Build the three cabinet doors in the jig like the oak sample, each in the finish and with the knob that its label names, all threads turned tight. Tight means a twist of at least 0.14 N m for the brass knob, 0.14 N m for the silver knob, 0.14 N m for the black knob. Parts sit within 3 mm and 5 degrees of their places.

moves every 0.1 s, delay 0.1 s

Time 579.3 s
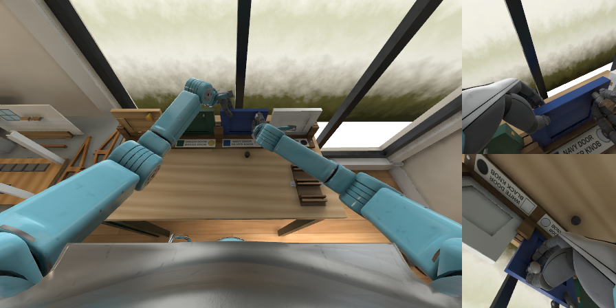C556 R530619375499500600496600500028t515524625i524568625m506567625e583593280 L499616384542591500501500400013t516468624i524440625m507440625e444581295 E500556

R500499500500501441500
R500499500500501441500t500501500 Lt503473489
R500499500501500442500
R500499500501500442500
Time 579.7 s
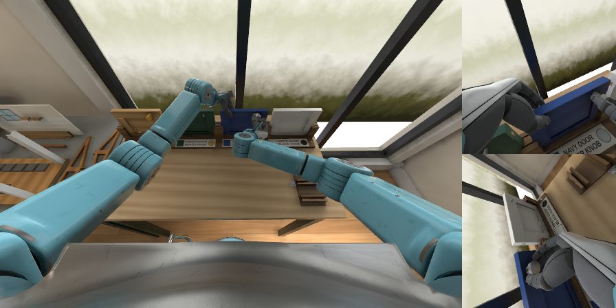C556 R530619375499500600573568501029t515524625i524568625m506568625e568588289 L500616384542591500501500400013t516468624i524440625m507440625e444581295 E500556

R500500500501501444500t500504499i499498500m501498500
R500499501501501451500t500506499i499493500m501492500
R500499500500500460500t500506500i500490500m500490500
R500500500500500476500i500496500m500495500
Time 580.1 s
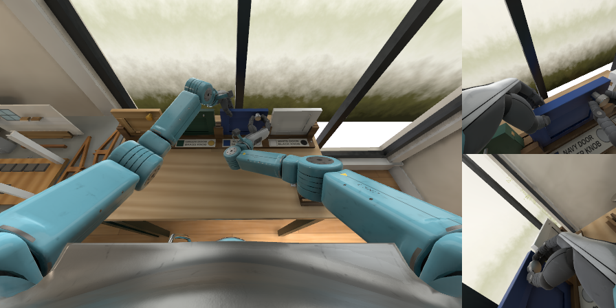C556 R530618375499499600600499501022t515528624i524565625m507565625e553587290 L500616384542591500501500400013t516468624i524440625m507440625e445581295 E500556

R499501500500500491500t500503500i500501500m500500499
R499501500500500498500t501510497i499499499m500498498
R500500500500500501500t501514495i498495498m500494496
R500500500499500512500t501514495i499493497m499492496
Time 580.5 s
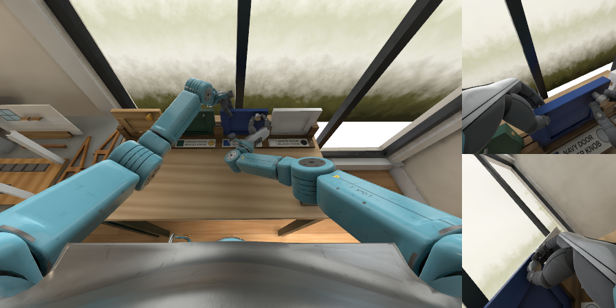C556 R530618375499500600599483501020t515530624i524565626m507565626e549587289 L499616384542591500501500400013t516468624i524440625m507440625e444581295 E500556

R501500501499500525500t501515496i499491498m499490497
R501501500500500537500t501512497i499493498m499491497
R501501500500500544500t501510498i499495499m500493498
R500501500499500546500t501511497i499495499
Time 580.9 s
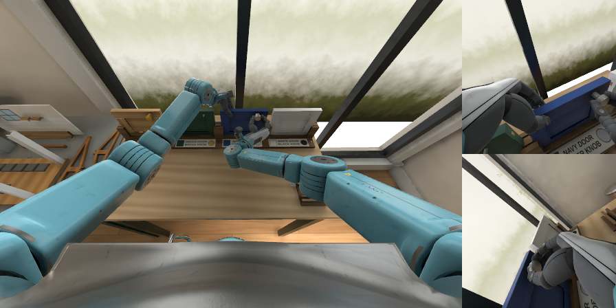C556 R530618375499499600597523501019t515529624i524563625m506564625e555587291 L500616384542591500501500400013t516468624i524440625m507440625e444581295 E500556

R500501500499500546500t501513496i499494498m500493497
R500501501500500547500t501515496i499493498m500492497
R500501501500500546500t501516496
R500501500499500540500
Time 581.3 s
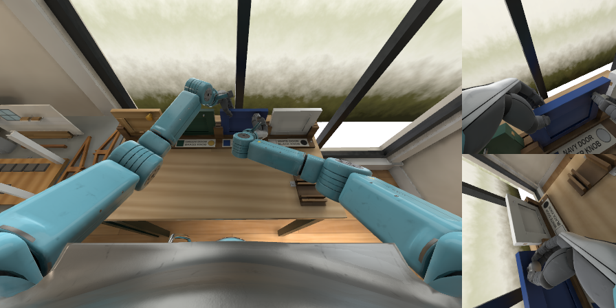C556 R530618375500499600561580501019t515529624i524563625m506563625e567588289 L499616384542591500501500400013t516468624i524440625m507440625e444581295 E500556

R500501500499500532500
R500501500500500519500
hold
Rt502513496i498494498m500493497
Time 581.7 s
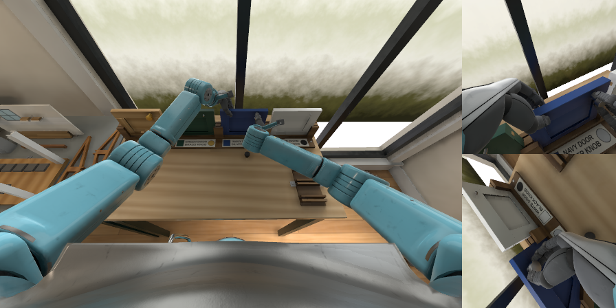C556 R530618375500500600526597500019t514529624i524563625m507564625e576590285 L499616384542591500501500400013t516468624i524440625m507440625e444581295 E500556

Rt502515495m499492497
Rt502516495i498493498
R500501500500500507500
R500501500500499520500m500492497
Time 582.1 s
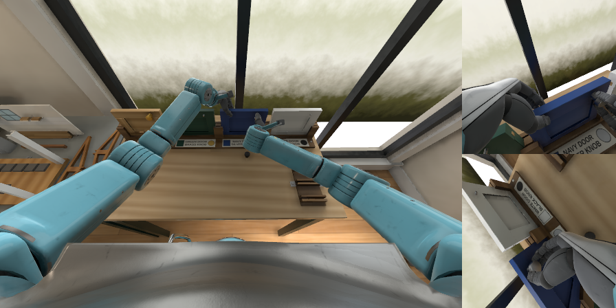C556 R530618375500500600525597501019t515529624i524563625m506563625e576590285 L499616384542591500501500400013t516468624i524440625m507440625e444581295 E500556

R500501501499499533500
R500501500499500543500
R499501500499500549500
R499501500499500551500
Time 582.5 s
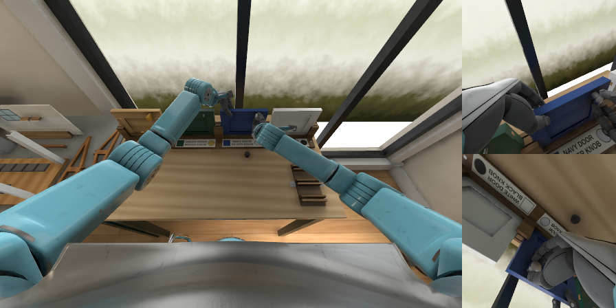C556 R530619375500500600475597500019t515529624i524563625m506563625e583593280 L499616384542591500501500400013t516468624i524440625m507440625e444581295 E500556

R500501500500500548500
R500501500500500541500
R500501500500499528500t501508498i500497499m500496499
Rt501500500i500499500m500499500
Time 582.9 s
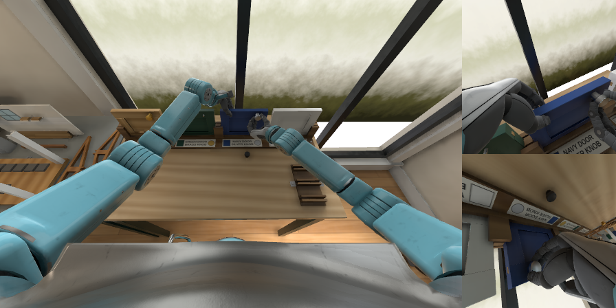C556 R530619375500500600422563500019t514529624i524563625m506563625e590596272 L499616384542591500501500400013t516468624i524440625m507440625e444581295 E500556

R499501500500500494500t500499500i500501500m500501500e496502500
R499501501500500476500t500499500i500502500m500502500
R500501501500500461500t500499500i500503500m500503500
R500499501501500450500t500499500i500504500m500503500
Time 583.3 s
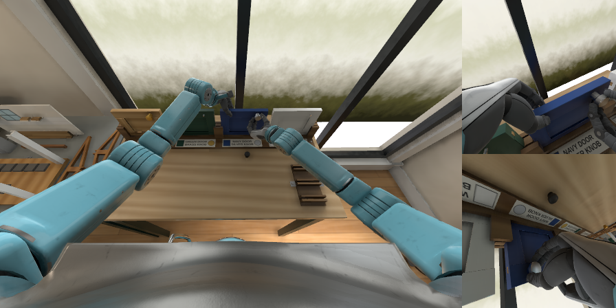C556 R530619375499500600434575499023t515526625i524564625m506565626e589596272 L499616384542591500501500400013t516468624i524440625m507440625e444581296 E500556

R500499501501500444500t500498500m500503500e476490525
R499499501501500442500t500499499
R500499500500501441500t500499499
R501499500500501441500
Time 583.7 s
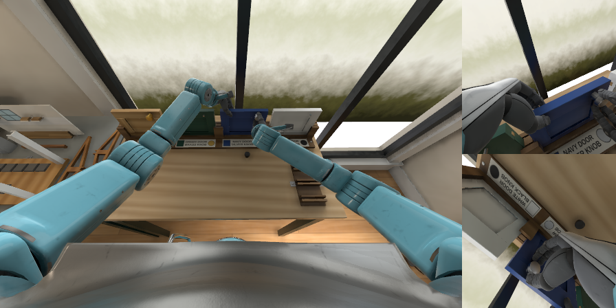C556 R530619375498500600507600500028t515524624i524567625m506568626e581592281 L500617384542591500501500400013t516468624i524440625m507440625e445581295 E500556

R500499501501501441500
R500499501501500442500t500501500i500501500
R500498500501500442500
R500499500501501442500
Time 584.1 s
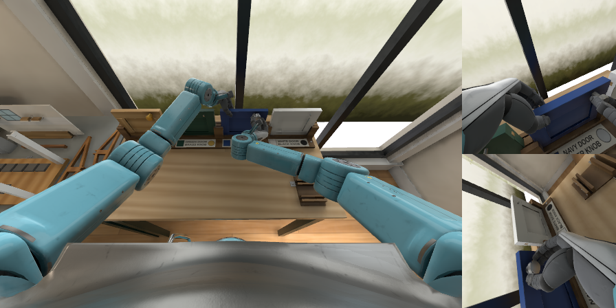C556 R530619375498500600580560501029t515524624i524568625m506568626e566588290 L500617384542591500501500400013t516468624i524440625m507440625e445581295 E500556

R499499500501501447500t500504500i500495500m500494499
R499499501500500455500t500509500i500490500
R500500501500500468500t500510501i500493500m500494500
R500500500500500484500t500499501i500500499m500499500
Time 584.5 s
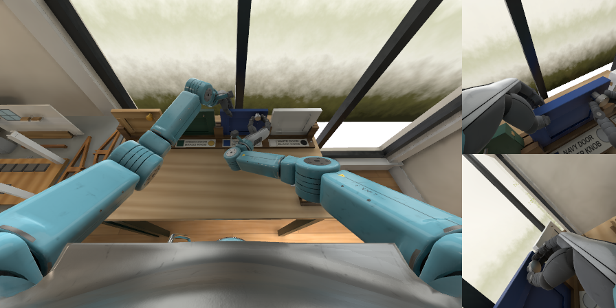C556 R530619375499500600600492501021t515528624i524564626m506564625e552587290 L499617384542591500501500400013t516468624i524440625m507440625e445581295 E500556

R500500500500500495500t500503498i499499498m500497498
R500500500500500499500t501509496i498495498m500494497
R500500500500500508500t501513495i499494498m500493497
R500501500500500523500t501509498i499495500m500495499
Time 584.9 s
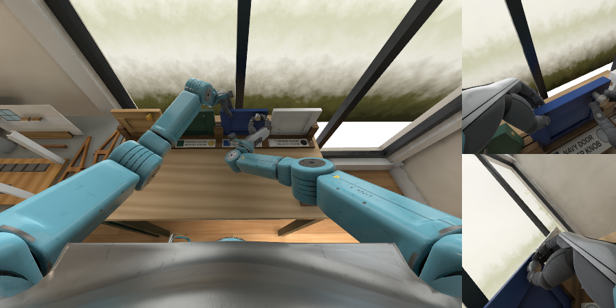C556 R530619375499500600599484501020t515529624i524564625m506564625e549587289 L499617384542591500501500400013t516468624i524440625m507440625e444581295 E500556

R500501500499500539500i499495499m500494498
R500501500499500551500i499495499
R500501500499500557500t501510498
R500501501500500558500t501512497i499494499m499493498
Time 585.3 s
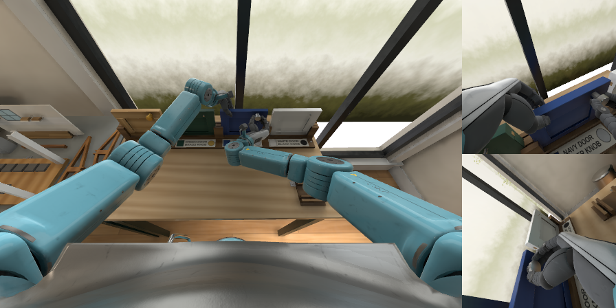C556 R530619375499500600590543501020t515529624i524564625m507563625e558587291 L499617384542591500501500400013t516468624i524440625m507440625e444581295 E500556

R500501501500500558500t501514496i499494498m499493497
R500501500499500558500
R500501500499499558500t501516496i499492498m500492497
R500501500500499558500i499493498
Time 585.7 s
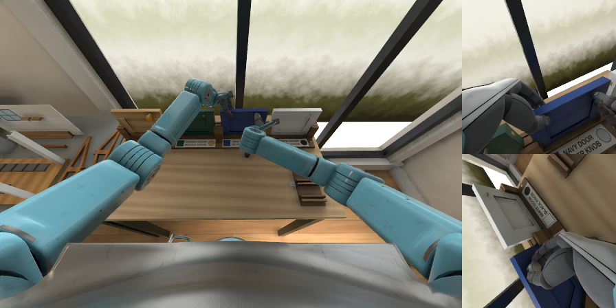C556 R530619375500500600527596500019t515529624i524563625m506563625e573590286 L499617384542591500501500400013t516468624i524440625m507440625e444581295 E500556

R500501500500500558500 Lt502473490i498514495m498512495
R500501500499500558500
R500501501499499554500
R500501501500499546500
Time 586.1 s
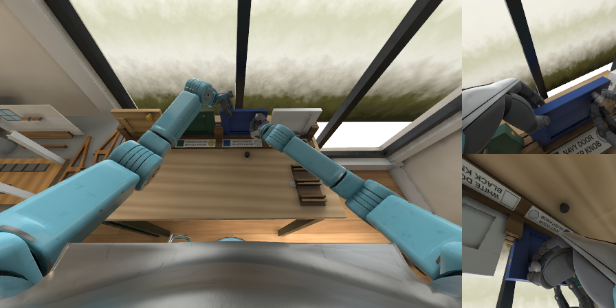C556 R530619375500500600446584500019t515529624i524562625m506563625e586594276 L499616384542591500501500400013t515468624i524440625m506440625e444581296 E500556

R500501500500500532500t501508498i499497499m500496499
Rt501500500i500501500m500499500
R499501501500499494500t500499500m500501500
R500501501501499476500t500498500i500502500m500501500
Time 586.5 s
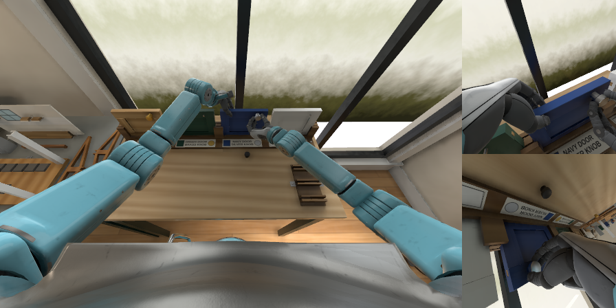C556 R530619375500500600419559499021t514527625i524563625m507563626e590596271 L500616384542591500501500400013t515468624i525440625m505440626e444581295 E500556

R500501500501500461500t500498500i500502500m500503500e488497514
R499500500501500450500t500498500i500503500m500503500
R499500501500500444500t500497500i500503500m500503500
R500499501500501442500
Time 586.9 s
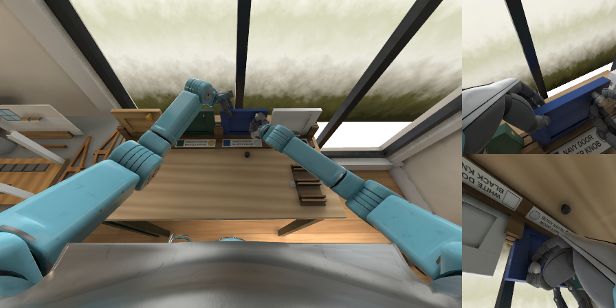C556 R530619375499500600466594500026t515525625i524566625m507566626e587594276 L499616384542591500501500400013t515468624i525440625m505440626e444581296 E500556

R500499501501501441500
R500499501501500441500t500501500i500501500m500501500
R500499500500500442500i500501500
R500499500500501442500m500501500
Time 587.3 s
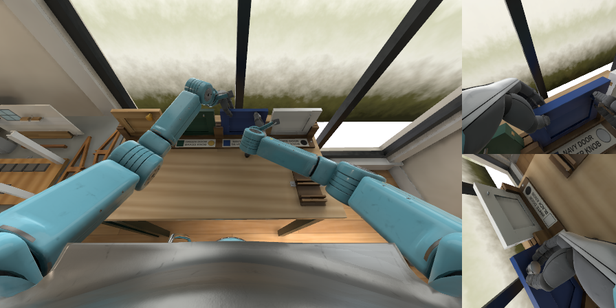C556 R530619375498500600548588501029t515523625i524568625m507568626e574589287 L500616384542591500501500400013t515468624i525440625m505440626e445581295 E500556

R500499500501501442500i500501500
R499500501501500442500
R499500500501500447500t500506500i500495500m500494500
R500499500501501455500i500490500
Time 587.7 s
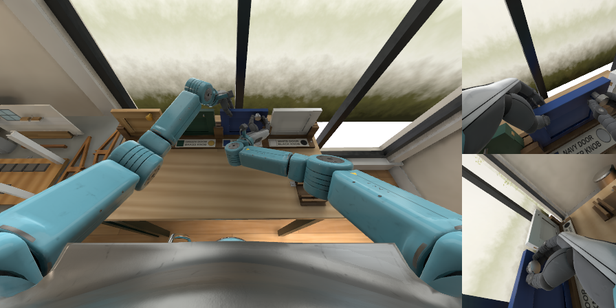C556 R530619375499500600597522501029t515524625i524569625m507568626e558586291 L500616384542591500501500400013t515468624i525440625m505440626e445581295 E500556

R500500500500501468500t500506500m500494500
R500500500500500484500t500501500i499500500m500498499
R500501500500500495500t501507498i499499499m500496498
R500501501500500499500t501513496i499496498m500494497
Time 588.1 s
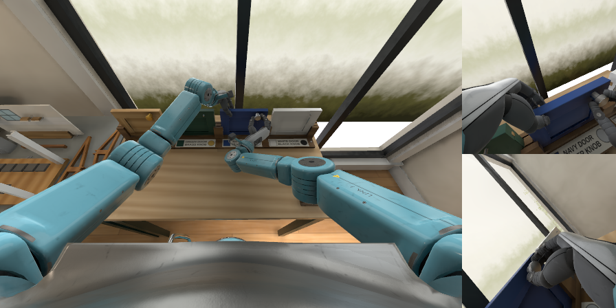C556 R530618375499499600599483501021t515528625i524564626m507564626e549587290 L499616384542591500501500400013t515468624i525440625m505440626e444581295 E500556

R500501501499500506500t502517495i499493498m499492497
R500500500499500518500t501516495i499493498
R500500500499500531500i499492498m499491497
R501501500500500541500
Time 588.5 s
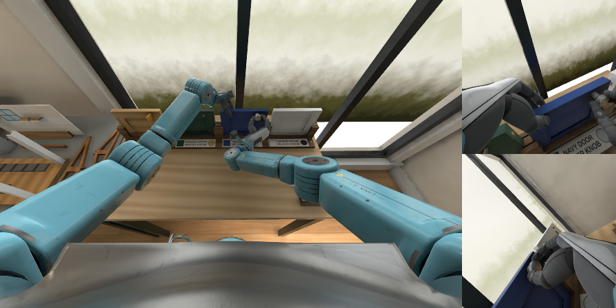C556 R530618375499500600600500501019t515530624i524564625m506564626e551587290 L500616384542591500501500400013t515468624i525440625m505440626e444581295 E500556

R501501500500500546500
R500501500500500547500
R500501501499500547500
R500501501499500547500
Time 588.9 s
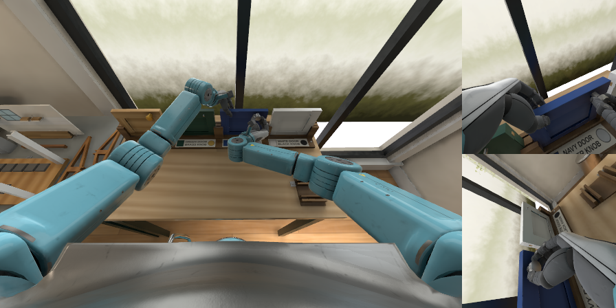C556 R530619375500500600579562500018t515530624i525563625m506563626e562587291 L499616384542591500501500400013t515468624i525440625m505440626e444581295 E500556

R500501500500499543500 Lt502473489i497515494m500512495
R500501500500499537500
R500501500500500525500
R500501500500500512500
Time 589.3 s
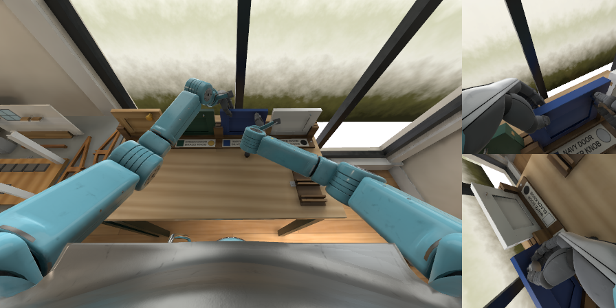C556 R530619375499500600531595500018t515529624i525563625m506563626e574590287 L499616384542591500501500400013t515468624i525440625m506440626e444581296 E500556

hold
hold
R500501501500500514500
R500501501499500529500
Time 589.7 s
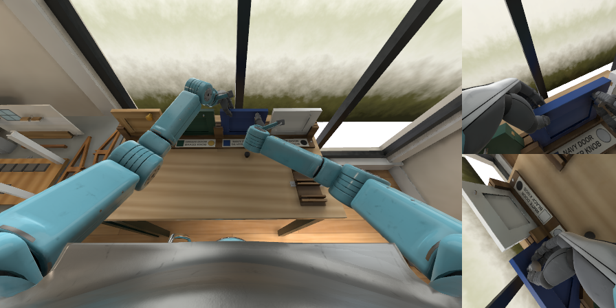C556 R530619375499500600524597501018t515529624i525563625m506563626e576590285 L499616384542591500501500400013t515468624i525440625m506440626e444581295 E500556

R500501500499500536500
R500501500500500535500
R500500500500500523500
hold
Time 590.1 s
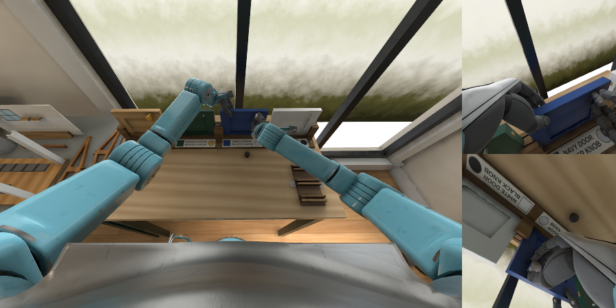C556 R530619375500500600476597500018t515529624i524562625m506563626e583593280 L499616384542591500501500400013t515468624i525440625m506440626e444581296 E500556

hold
Rt501512497i498495498m500494498
Rt500504499i499498499m500498499
Rt500499500i500501500m500501500
Rt500499500i501501500m500501500
Rt500498500i500502500m500502500
Rt500498500i500502500m500502500
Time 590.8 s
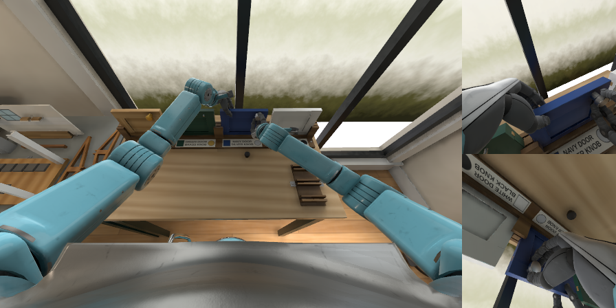C556 R530619375500500600473596500023t514527624i525565625m506565626e585593279 L499616384542591500501500400013t515468624i525440625m506440626e444581295 E500556

Rt500496500i500504500m500504500
Rt500497500
Rt500499500i500503500
hold
R500501501500500498500t501501500i499501500
R500501501500500487500
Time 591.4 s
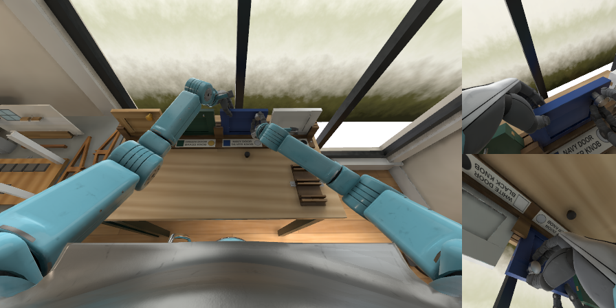C556 R530619375500500600473596500029t514524624i525569625m506569626e585593279 L499616384542591500501500400013t515468624i525440625m506440626e444581295 E500556

R500500500500500475500
R500500500500500463500
R500500500501500456500m501500499
R500500501501500453500
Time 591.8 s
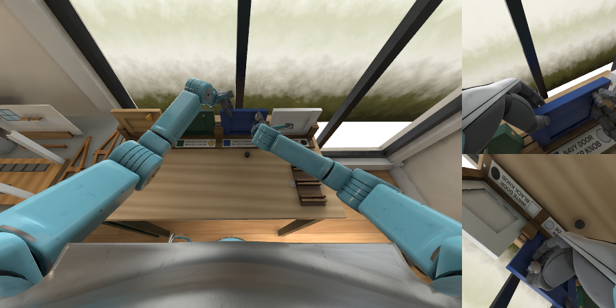C556 R530619375499500600505600500029t515525624i524569625m506569626e580591283 L499616384542591500501500400013t515468624i525440625m506440626e444581295 E500556

R500500501500500454500
R500499500500501460500
R500499500500501468500t500503500i500497500m500498500
R500500500500500481500t500508500i500492500m500492500
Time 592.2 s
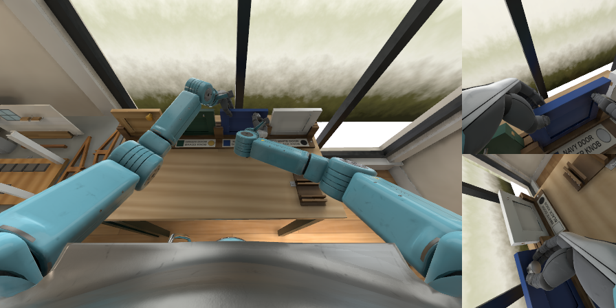C556 R530619375499500600565576501029t515525624i524569625m507569625e568587290 L500616384542591500501500400013t515468624i525440625m506440626e445581295 E500556

Rt500504500i500498500m500499500
Rt501516496i499492498m499493498
Rt503530488i498487495m499487494
Rt505539480i497481492m499481491
